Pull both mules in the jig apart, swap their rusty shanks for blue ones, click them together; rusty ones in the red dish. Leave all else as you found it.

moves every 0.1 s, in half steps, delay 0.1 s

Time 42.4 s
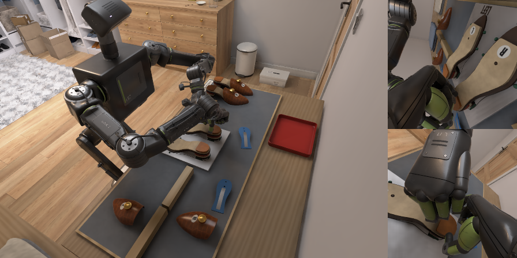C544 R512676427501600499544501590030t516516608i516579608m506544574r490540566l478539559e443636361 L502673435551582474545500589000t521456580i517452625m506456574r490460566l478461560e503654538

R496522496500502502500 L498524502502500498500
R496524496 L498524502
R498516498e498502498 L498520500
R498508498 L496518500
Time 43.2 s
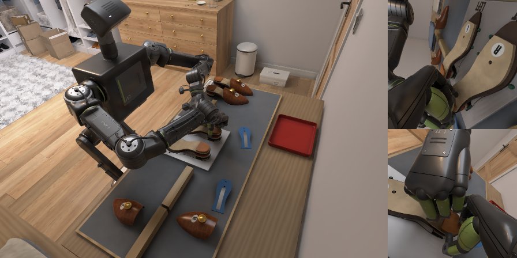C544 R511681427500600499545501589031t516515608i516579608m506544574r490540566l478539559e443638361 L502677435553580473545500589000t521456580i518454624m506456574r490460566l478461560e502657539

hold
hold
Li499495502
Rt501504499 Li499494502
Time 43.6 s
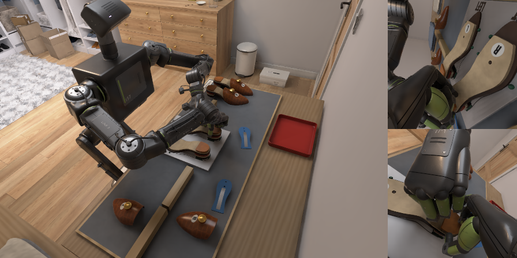C544 R511681427500600499545501589031t516515608i516579608m506544574r490540566l478539559e443638361 L502677435553580473545500589000t521456580i518454624m506456574r490460566l478461560e502657539

Li499495502
Rt501503499
Rt500502500i501495499m500500499r500500499
R500500500m500500498r500500498l501500499
Rt500503499i501494498m500500497l501500498 Li499494502
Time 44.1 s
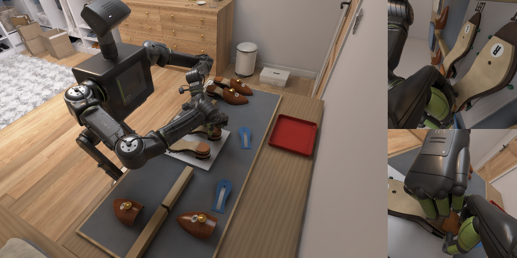C544 R511681427500600499545501589028t516517607i516578608m506544573r490540565l479539559e443638361 L502677435553580473545500589000t521456580i518454624m506456574r490460566l478461560e502657539

Rt500504499r500500498 Li499493502
hold
Ri500495500m500500499l500500499 Li499493502
hold
R500498498
R500498498 Li499492502
R500498498
R500496498
Li499491503
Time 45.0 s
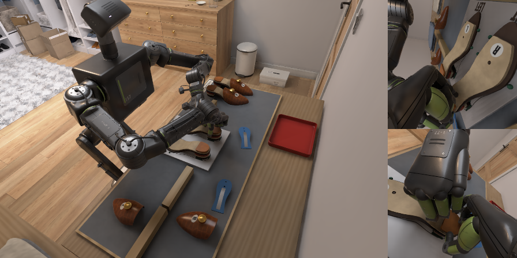C544 R511680427500600499545501589028t516517607i516577608m506544571r490540563l479539557e443638361 L502677435553580473545500589000t521456580i518454624m506456574r490460566l478461560e502657539

hold
Rt501505499i501495498r500501499
R500496498t501506498i501493498m500500499l500500499 Li499490503
Rt501507498
Rt501508498i501492498m500500499r500500499
Ri501491497m500500499 Li498489503
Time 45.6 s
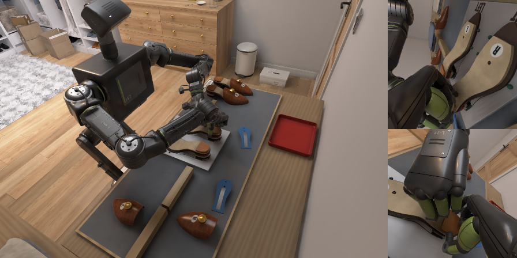C544 R511680427500600499545501589027t516518607i516577608m506544570r490541562l479539556e443637361 L502677435553580473545500589000t521456580i517453624m506456574r490460566l478461560e502657539

R500496500t501509498i501490497m500500499l500501499
R500494500
Rt501510497i502489496m500500499r500501499
hold
Rt502512496i502488495m500500498r500500499l501500499
hold
Rt501513496i502487495r499500499
R500492500
Rt501514495i502485494r500501499l500500499
hold
R500492498t502516495i503484494m500501499r500501498 Li498488503
R500490498
R500488500t502517494i503483493m500500498l500501499
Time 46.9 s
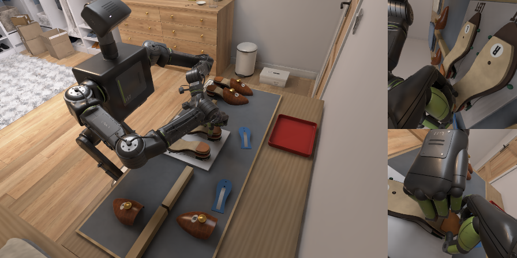C544 R511680427500600498545502590027t516518608i516577608m506544567r490542559l479540554e443637361 L502677435553581473545500589000t521456580i517453624m506456574r490460566l478461560e502657539

R498486500 Li498487503
R498490498t501519493i503482492m500500499r500500499
R498498496
R500496496t500520493i503481492m500501499l500500499 Li498487503
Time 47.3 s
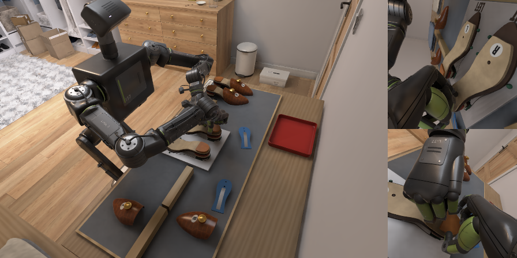C544 R511677427500600499545501589027t517518608i516577609m506544565r490542558l478541553e443636361 L502677435553580473545500589000t521456580i517453624m506456574r490460566l478461560e502657539

R500494496i504480491
Rt501521492i504479491r500501499 Li498486503
hold
R500500498
